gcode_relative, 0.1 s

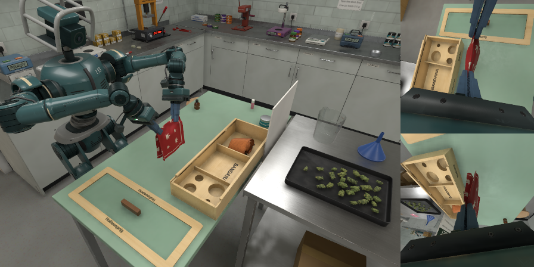R 560 -27 240, 26 46 -85, -96 0 -29, 2. L 557 74 238, 26 -44 -86, -96 -1 -29, 2. Base. Camera 1103 -537 763, -46 66 -59, 82 57 0

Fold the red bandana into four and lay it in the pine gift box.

T1 G91 G1 X0.0 Y0.0 Z0.0 A0.0 B0.0 C0.0 S5.0
T2 G91 G1 X0.0 Y0.0 Z0.0 A0.0 B0.0 C0.0 S5.6
M100 (base) 5.9 5.3 0.0
